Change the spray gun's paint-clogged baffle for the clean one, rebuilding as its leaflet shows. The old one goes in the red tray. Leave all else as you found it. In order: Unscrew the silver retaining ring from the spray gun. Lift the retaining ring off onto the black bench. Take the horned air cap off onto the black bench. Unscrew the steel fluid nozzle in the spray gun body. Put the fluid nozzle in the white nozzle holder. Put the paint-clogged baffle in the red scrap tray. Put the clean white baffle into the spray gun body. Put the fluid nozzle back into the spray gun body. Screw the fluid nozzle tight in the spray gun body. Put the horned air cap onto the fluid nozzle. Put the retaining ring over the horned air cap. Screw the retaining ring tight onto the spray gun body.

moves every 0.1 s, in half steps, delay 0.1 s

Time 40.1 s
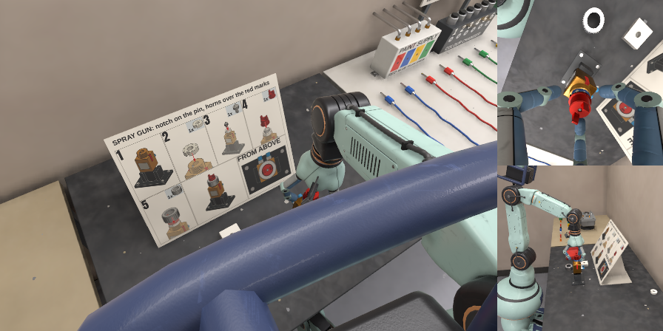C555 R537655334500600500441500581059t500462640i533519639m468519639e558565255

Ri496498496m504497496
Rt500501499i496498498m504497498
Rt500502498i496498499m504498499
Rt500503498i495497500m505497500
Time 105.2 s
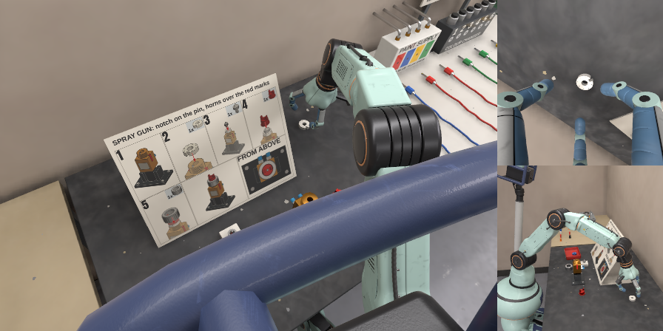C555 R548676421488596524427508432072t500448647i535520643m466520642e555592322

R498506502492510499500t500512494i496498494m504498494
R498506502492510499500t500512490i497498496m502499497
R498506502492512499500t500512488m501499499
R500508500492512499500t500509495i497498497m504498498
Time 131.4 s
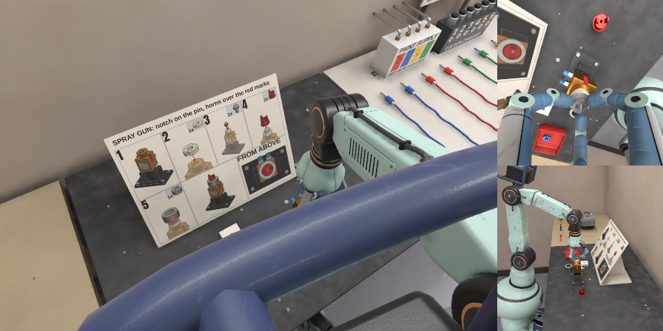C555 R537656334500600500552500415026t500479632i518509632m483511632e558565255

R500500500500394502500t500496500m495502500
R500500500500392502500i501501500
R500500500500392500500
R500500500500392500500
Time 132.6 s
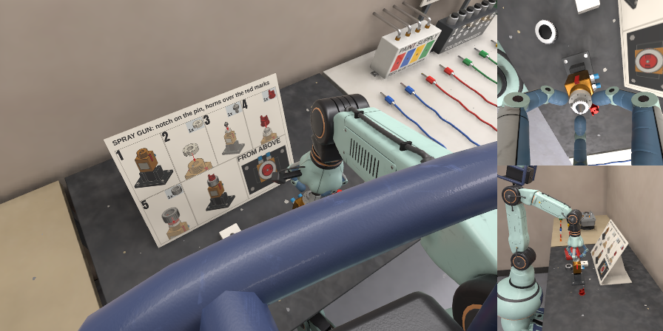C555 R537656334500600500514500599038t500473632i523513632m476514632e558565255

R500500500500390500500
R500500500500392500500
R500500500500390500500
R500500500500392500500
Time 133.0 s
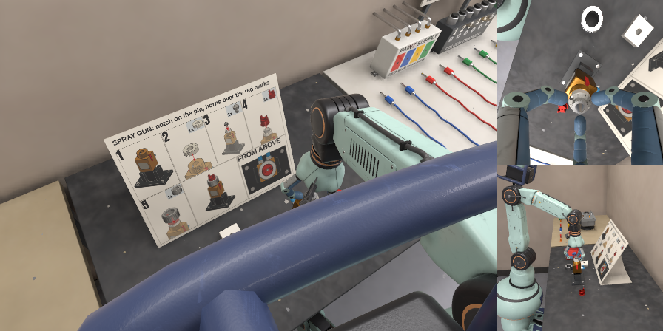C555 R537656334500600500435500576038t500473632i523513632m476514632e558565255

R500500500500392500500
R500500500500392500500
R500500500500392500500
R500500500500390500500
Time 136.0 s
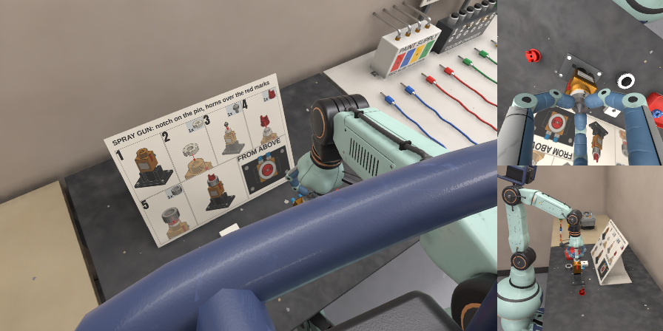C555 R537656334500600500409500459017t500483632i515508632m486509632e558565255

R500500500500610500500i479490483
R500500500500610500500
R500500498500608500500m518487484
R500500498500610500500
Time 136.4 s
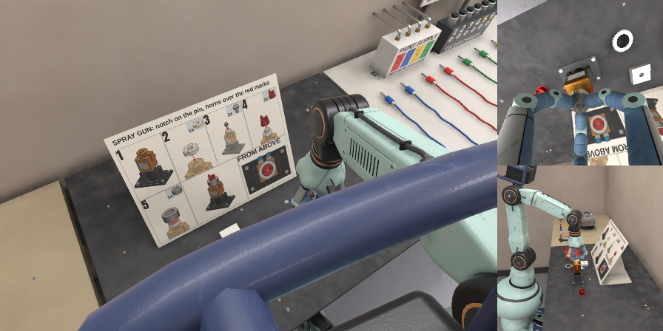C555 R537656334500600500409500540017t500483632i515507632m487509632e558565255

R500500498500610500500
R500500500500608500500
R500500500500610500500
R500500500500610500500
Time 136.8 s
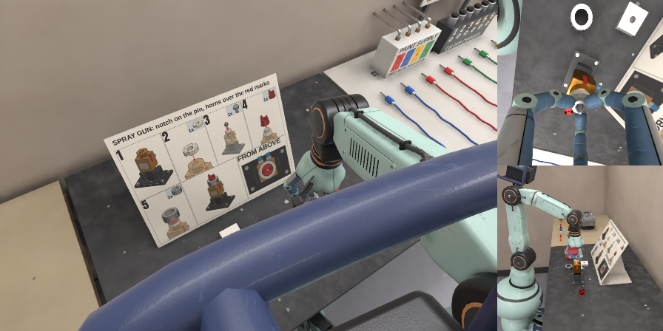C555 R538656334500600500468500595017t500483632i515507632m487509632e558565255

R500500500500610500500
R500500500500608500500
R500500500500610500500i478491483
R500500500500608500500
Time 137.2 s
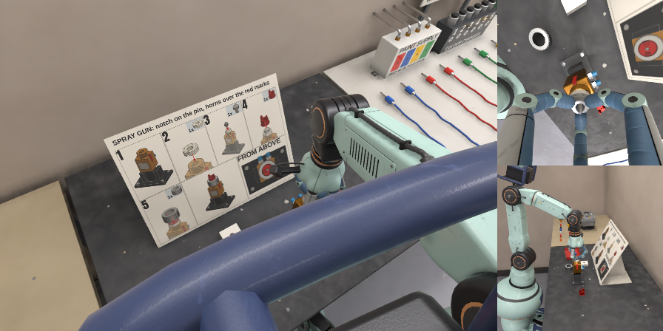C555 R538656334500600500540500591017t500483632i515507632m487509632e558565255

R500500500500608500500
R500500500500610498500
R500500500500608498500
R500500500500608500500
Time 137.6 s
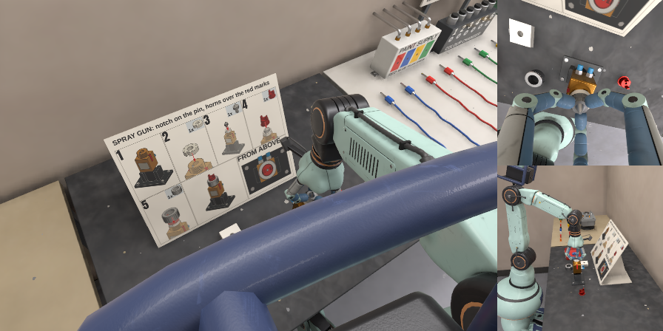C555 R537656334500600500598500522017t500483632i515508632m486509632e558565255

R500500500502610500500
R500500500500610498500
R500500500500610500500i478492483m518486483
R500500500500608500500
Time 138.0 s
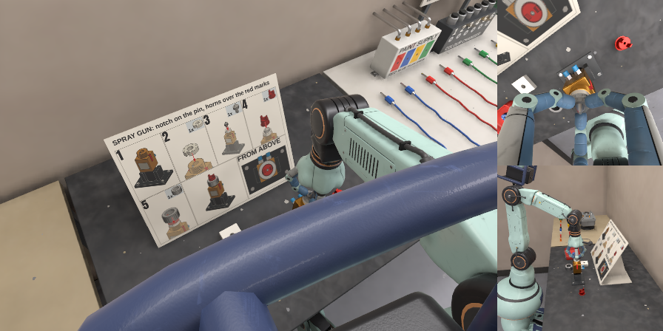C555 R537656334500600500582500442017t500483632i515508632m486509632e558565255

R500500500500586500500
R500500500500542500500
hold
hold
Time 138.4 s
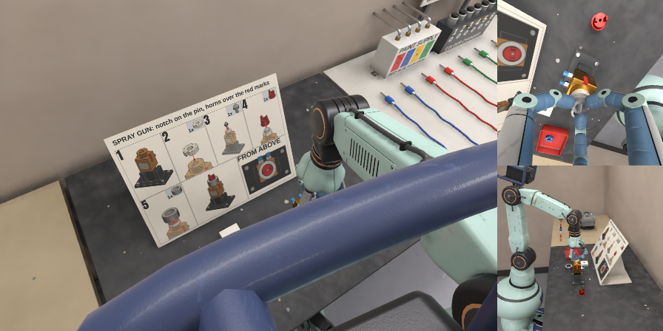C555 R537656334500600500544500410017t500483632i515508632m486509632e558565255

Rt500510493i483493488m514489488
Rt500504498i493498497m505496497
R500500500500498500500t500499500i501500500m499500500
R500500500500490500500t500497500i503502500m497502500
R500500500500452500500t500495500i504502500m496503500
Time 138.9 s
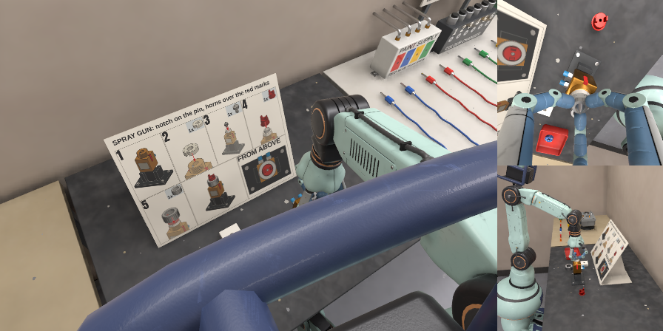C555 R537656334500600500546500411020t500482632i516508632m485509632e558565255

R500500500500412500500t500490501i508505500m491505500
R500500500500394500500t500493500m493504500
R500500500500390500500t500496500i504503500
R500500500500390500500m499500500
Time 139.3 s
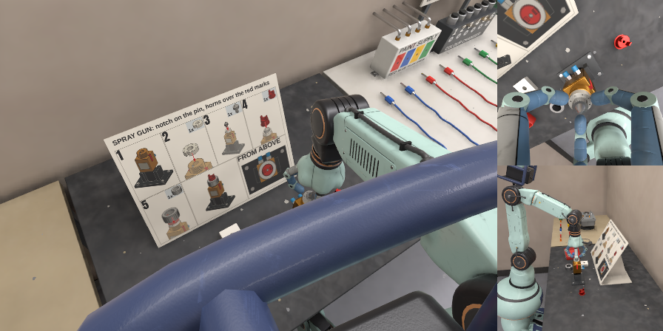C555 R537656334500600500590500457037t500473632i523513632m477514632e558565255

R500500500500390500500
R500500500500390500500
R502500500500390500500
R502500500500392500500
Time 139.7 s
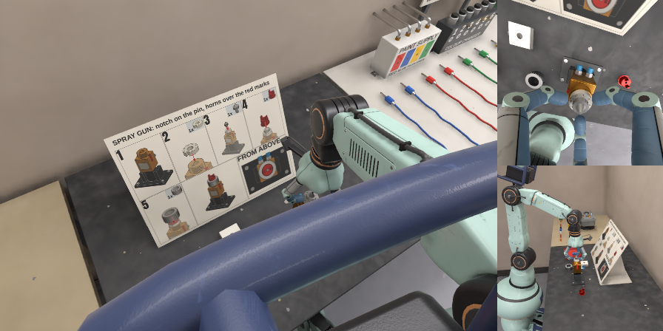C555 R537656334500600500592500538038t500473632i524513632m477513632e558565255

R500500502500390500500
R500500502500392500500
R500500500498392500500
R500500500498390500500
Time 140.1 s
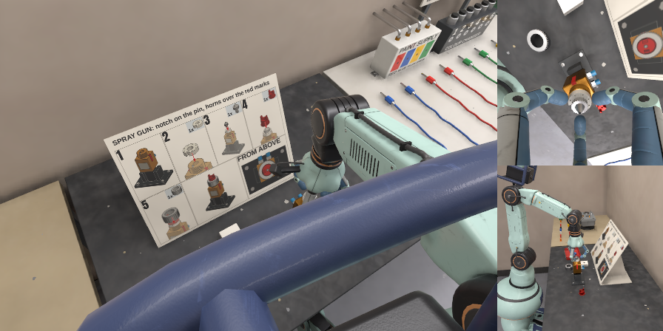C555 R538656334500600500534500594038t500473632i524513632m477513632e558565255

R500500500500390500500
R500498500500392500500
R500498500500392500500
R500500500500392500500
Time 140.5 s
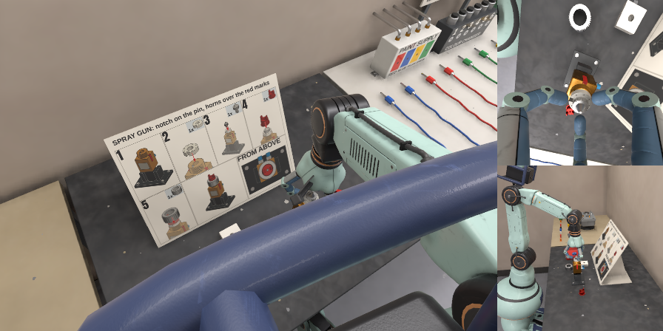C555 R538656334500600500462500592038t500473632i524513632m477513632e558565255

R500500500500392500500
R500500500500390500500
R500500500500392500500
R500500500500392500500
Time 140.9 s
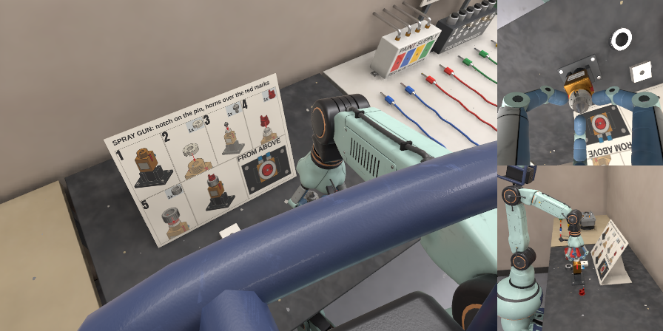C555 R538656334500600500406500534038t500473632i524513632m477513632e558565255

R500500500500390500500
R500500500500390500500
R500500500500392500500
R500500500500392500500
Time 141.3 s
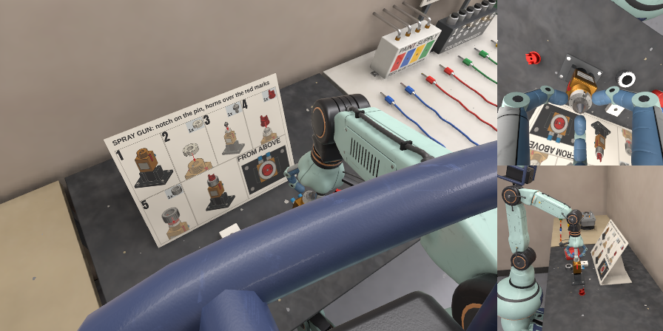C555 R538656334500600500411500453038t500473632i524513632m477513632e558565255

R500500500500398500500
R500500500500436500500
R500500500500478500500
hold
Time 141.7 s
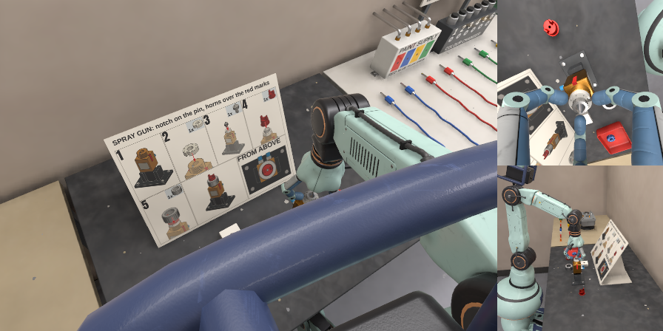C555 R538656334500600500462500408038t500473632i524513632m477513632e558565255

hold
Rt500506500i496498500m504498500
hold
Ri496498500m504498500
Rt500503500i496498500m504498500
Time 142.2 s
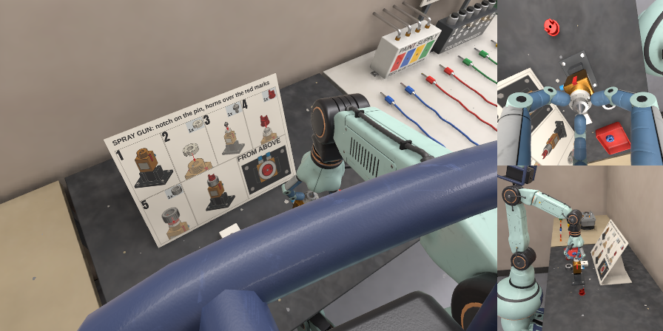C555 R538656334500600500462500407031t500477632i521512632m480512632e558565255

R498498498i496498500m504498500
Rt500503500i496498500m504498500
R500500500t500503500i496498500m504498500
Rt500504500i496498500m504498500
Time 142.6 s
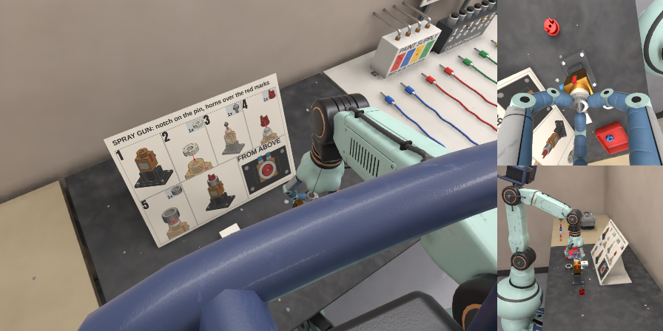C555 R537656334500600500462500408023t500480632i517510632m484510632e558565255

Rt500499500i500499500m500499500
Rt500505496i492495494m508495494
Rt500511492i484491487m515490487
Rt500515490i480488483m520488483
R500500500500508500500i481489484
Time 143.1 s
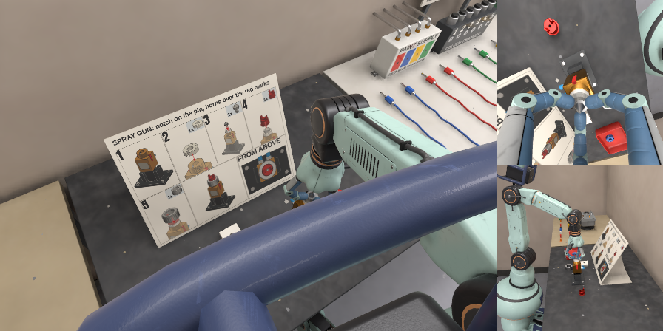C555 R537656334500600500462500407018t500482631i514509631m486508631e558565255

R500500502500546500500
R500500502500588500500
R500500500500608500500
R500500500500610500500
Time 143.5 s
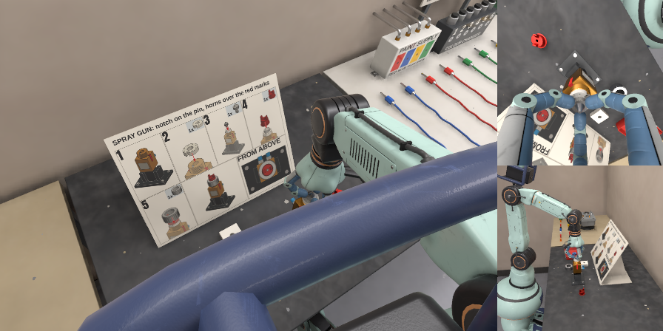C555 R537656334500600500426500433018t500483631i514509631m486508632e558565255

R500500500500608500500
R500500500500610500500
R502500500498610500500
R502500500498610500500
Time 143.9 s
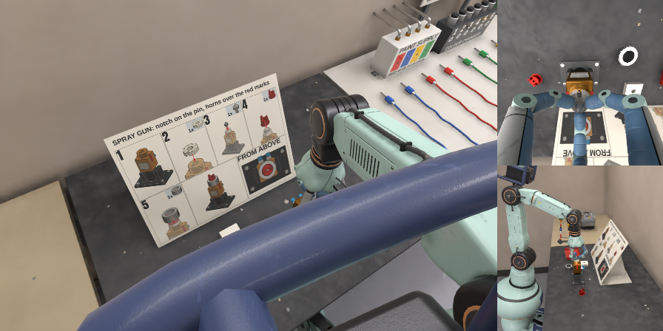C555 R537656334500600500401500510018t500483631i514509631m486508632e558565255

R502500500500610500500
R502500500500608500500
R500500500500610500500
R500500500500610500500
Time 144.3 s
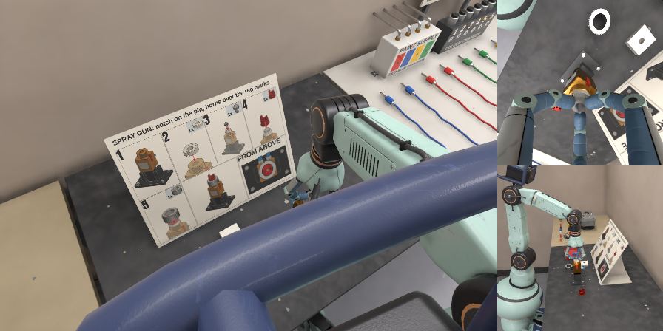C555 R537656334500600500433500574018t500483631i514509631m486508632e558565255

R502500498500612500500
R502500498500608500500
R500500498500608500500
R500500498500608500500
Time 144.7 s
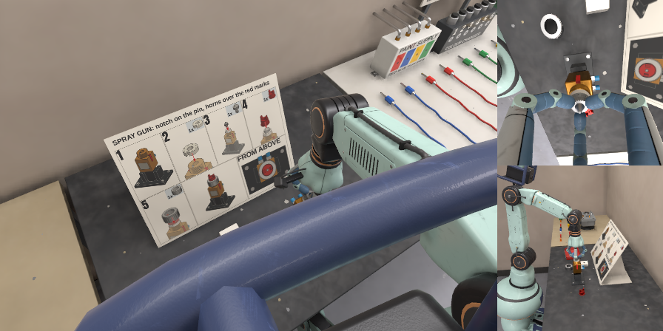C555 R537656334500600500521500598018t500483631i514509631m486508632e558565255

R500500498500608500500
R500500498500610500500
R500500498500610500500
R500500498500610500500
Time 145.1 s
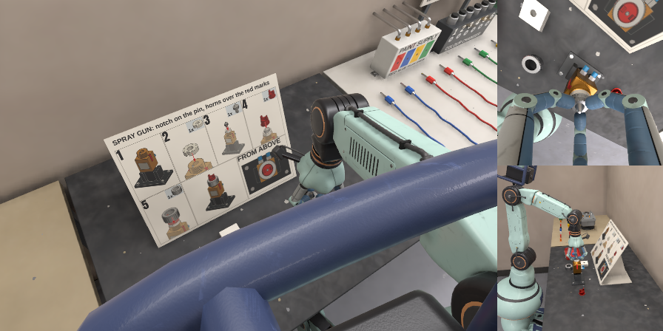C555 R538656334500600500586500551018t500483631i514509631m486508632e558565255

R500500498500610500500
R500500498502610500500
R498500500502608498500
R498500500500608500500
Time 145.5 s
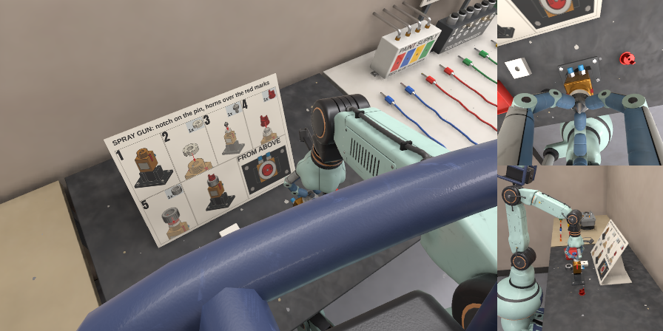C555 R538656334500600500598500480018t500483631i514509631m486508632e558565255

R500500500500608500500
R500500500500604500500t500513491i482487484m520489483
R498500500500564500500
hold
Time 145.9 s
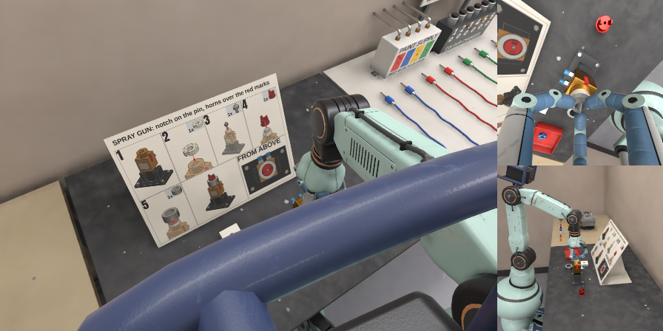C555 R538656334500600500553500415018t500483631i514509631m486508632e558565255

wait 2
Rt500507496i490493493m511494492
Rt500499500i499500500m501500500
Rt500498500i502501500m498501500
R500500500500490500500t500496500i503502500m496502500
R500502500500452500500t500491500i508504500m492504500
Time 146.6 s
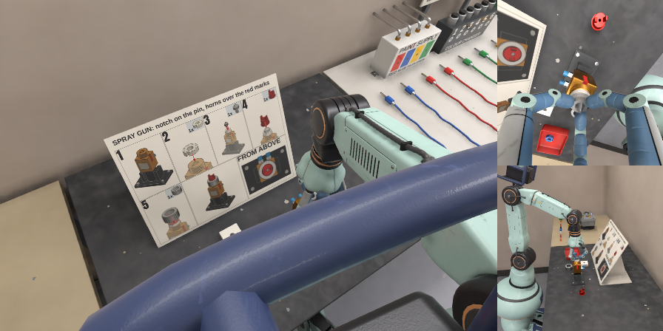C555 R537656334500600500544500410020t500481632i515510632m485509632e558565255

R500502500500412500500i508504500m492504500
R500500500500394500500t500495501m495503501
R500498500500390500500t500499501i502501501
R500500500500392500500
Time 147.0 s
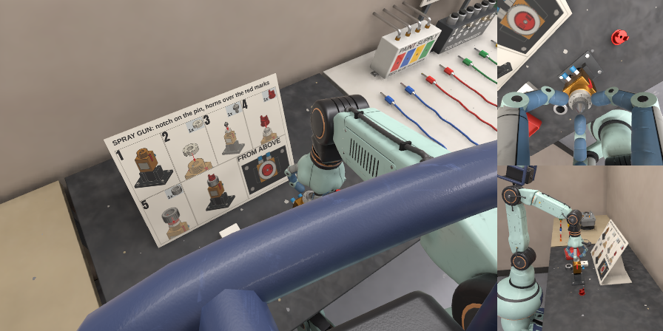C555 R537656334500600500579500439036t500473632i522513632m478513632e558565255

R500500500500392500500
R500500500500392500500
R500500500500392500500
R500500500500392500500
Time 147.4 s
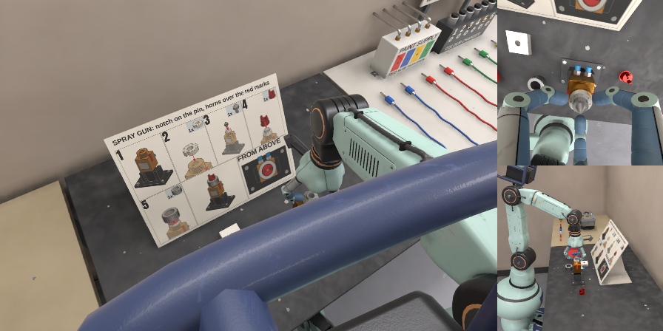C555 R537656334500600500596500528038t500473633i523514633m477514633e558565255

R500500500500390500500
R500500500500390500500
R500500500498390500500
R500500500498392500500
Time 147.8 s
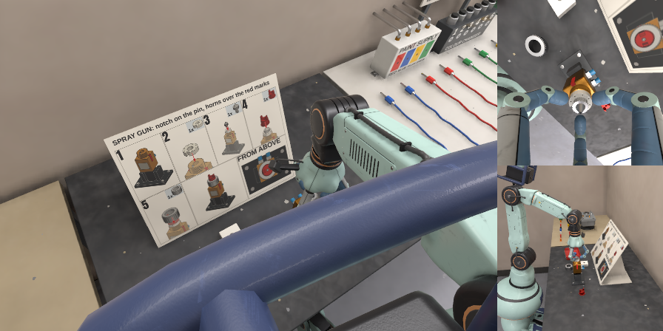C555 R537656334500600501543499590038t500473633i523514633m477514633e558565255

R500500502500392500500
R502500500500390500500
R500500500500392500500
R500498500500392500500
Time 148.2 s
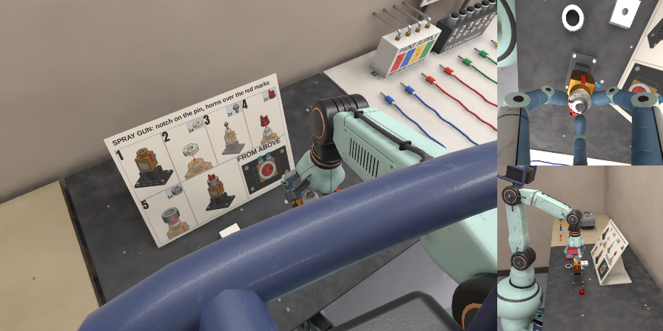C555 R537656334500600500462500593038t500473633i523514633m477514633e558565255

R500498500500390500500
R500500500500390500500
R500500500500392500500
R500500500500392500500
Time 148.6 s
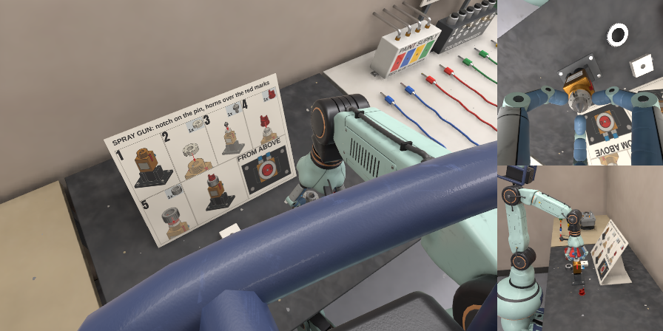C555 R537656334500600500406500534038t500473633i523514633m477514633e558565255

R500500500500390500500
R500500500500392500500
R500500500500390500500
R500500500500392500500
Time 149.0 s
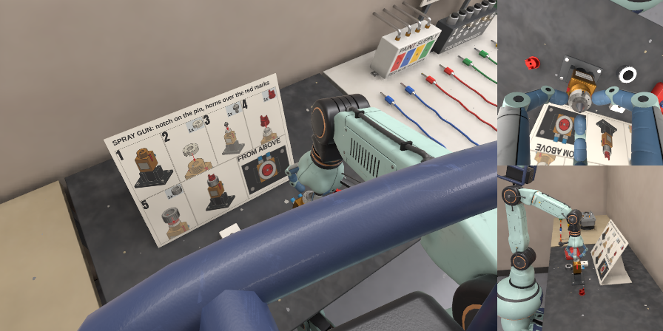C555 R537656334500600500411500453038t500473633i523514633m477514633e558565255

R500500500500398500500
R500500500500438500500
hold
R500500500500498500500
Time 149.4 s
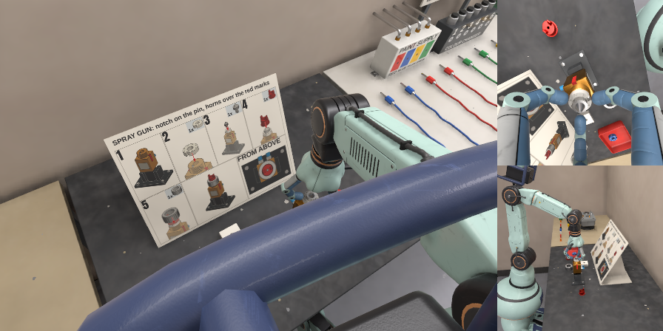C555 R537656334500600500461500408038t500473633i523514633m477514633e558565255

hold
R500500500500500500500t500506500i495497500m504497500
hold
Rt500505500i495497500m504497500
Rt500503500i495497500m505497500
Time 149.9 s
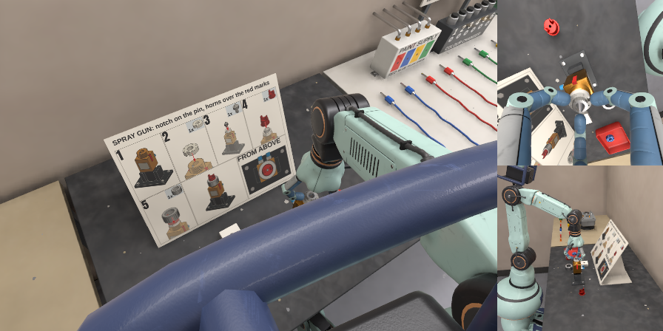C555 R537656334500600500462500407030t500477633i520512633m480512633e558565255

Rt500503500i495497500m505498500
Rt500503500i495497500m505498500
Rt500504500i495497500m505497500
Rt500504500i500500499m500500499
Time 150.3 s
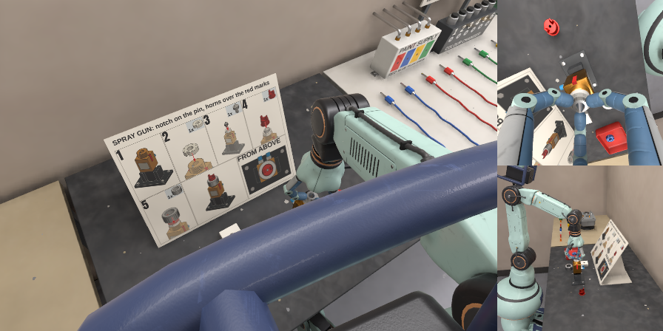C555 R537656334500600500462500408021t500481633i515509633m484509633e558565255

Rt500505496i491495493m508495494
Rt500510492i483490486m516491487
R500500500500506500500t500515488i478487480m522488481
R500498500500544500500t500514490i479488482m521488483
R500498500500582500500
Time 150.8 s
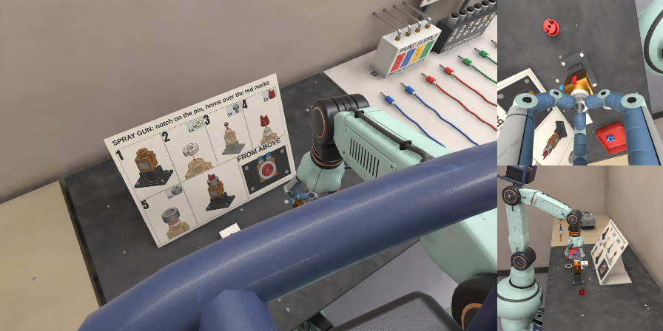C555 R537656334500600500460500408017t500483632i514508632m486508632e558565255

R500498500500598500500
R500498500500602500500
R500498500500604500500
R500498500500602500500
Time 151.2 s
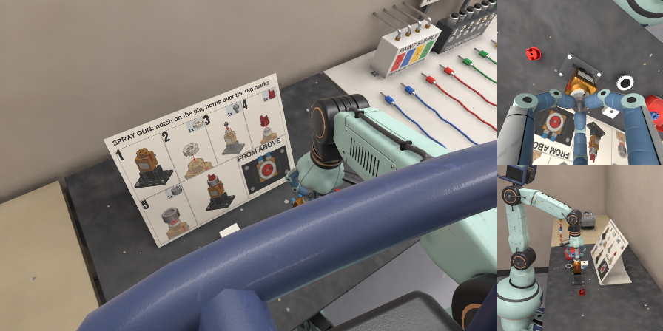C555 R537656334500600500411500455017t500483632i514508633m486508632e558565255

R502498500500602500500
R502498500500602500500
R500498500500604500500
R500498500498602500500
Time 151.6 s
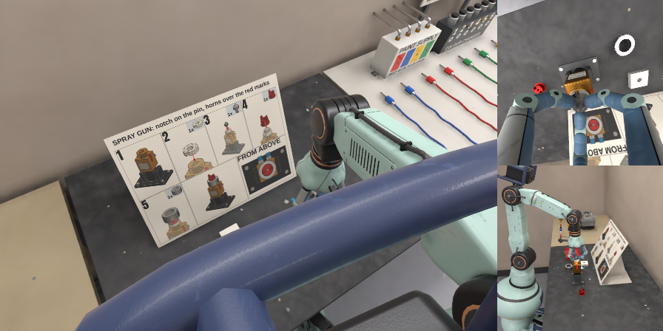C555 R537656334500600501405500531017t500483632i514508633m486508632e558565255

R500498500498602500500
R500498500500600500500
R500498498500602500500
R500498498500604500500
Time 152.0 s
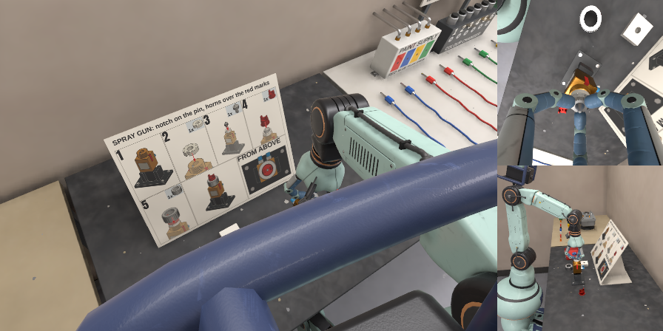C555 R537656334500600500454500589017t500483632i514508633m486508632e558565255

R500498498500604500500
R500498498500602500500
R500498500500602500500
R500498500500604500500
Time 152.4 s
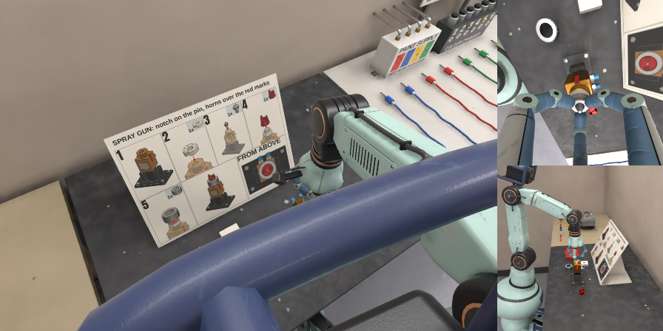C555 R537656334500600500530500596017t500483632i514508633m486508632e558565255

R500498498500602500500
R500498498500602500500
R500498500500602500500
R500498500500600500500
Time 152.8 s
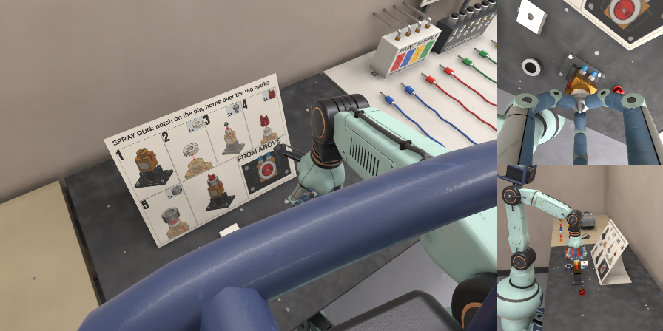C555 R538656334500600500589500546017t500483632i514508633m486508632e558565255

R500498500500590500500
R498498500500578500500
R498498500500566500500t500514489i477490481
R500498502500558500500
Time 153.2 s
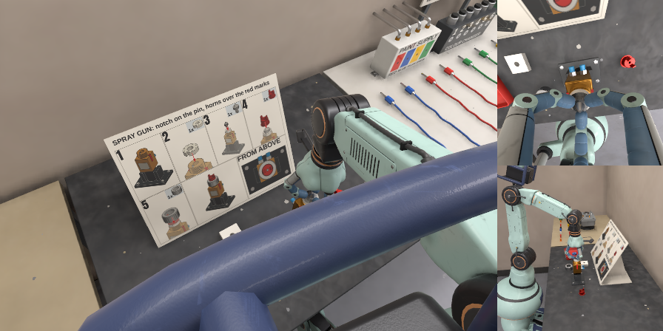C555 R537656334500600500598500480017t500483632i516506633m488510633e558565255

R500500502500550500500i475493481m517485482
R500500500500542498500
R500500500500526500500i473495481m516482482
hold
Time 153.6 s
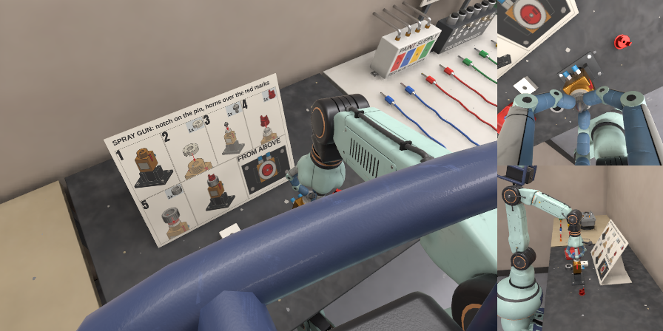C555 R537656334500600500583500445018t500484632i517503633m490513633e558565255

Ri472497480m515479481
hold
Rt500510493i478495485m514485486
Rt500504498i492499496m505494496
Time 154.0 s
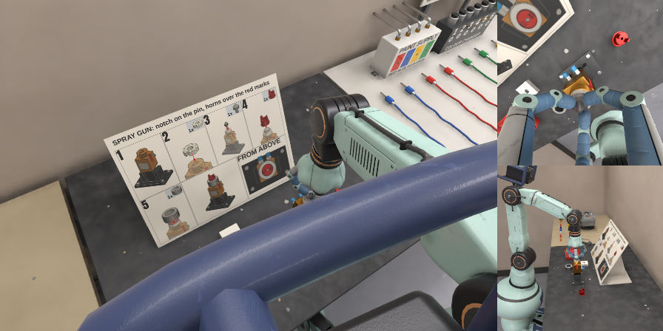C555 R537656334500600500582500442018t500484632i517503633m489513633e558565255

R500500500500500500500t500499500i501500500m499501500
Rt500497500i503502500m497502500
Rt500495500i504503500m495502500
R500500500500500500500t500488501i508509500m488503500
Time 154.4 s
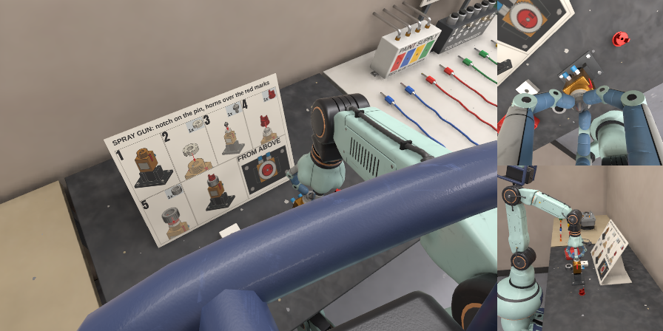C555 R537656334500600500582500442021t500482632i519503633m489515633e558565255

R500496500500498500500t500492501i505508500m490500500
R500474500m493499500
R504454502500498500500i500503500m497498500
R520460514500490500500
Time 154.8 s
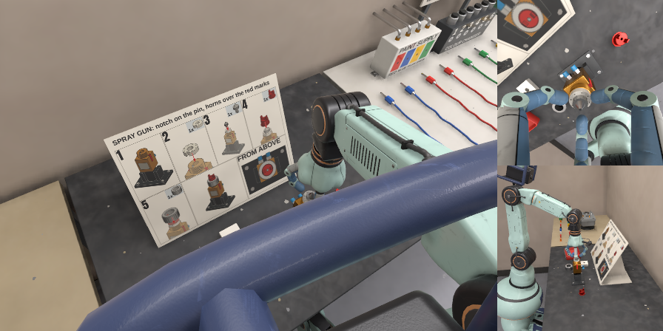C555 R537654334500600500582500443038t500473633i524512633m478515633e558565254

R535480528500480500500
R542510535500474498500
R547532537500472498500
R547542537500470500500
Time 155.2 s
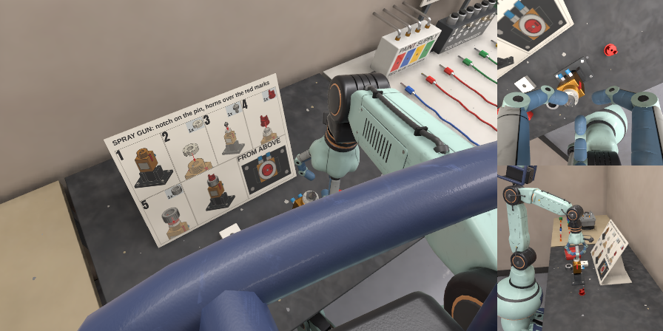C555 R543648338499600500588500452039t500472633i524513633m477514633e555565256

R546546535500468500500
R542550531502466500500
R540552530502466500500
R537554528502468498500
